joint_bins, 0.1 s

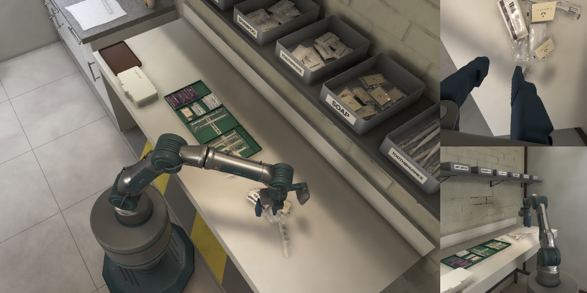R joints 45 27 72 1 81 71, 455 -422 114, 1 1 -100, 90 -44 0, 46. Torso joints 18. Base. Camera -61 -843 1422, 32 49 -81, 84 -55 0

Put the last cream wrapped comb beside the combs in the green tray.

134 135 116 129 132 125 132 128 128 128 128
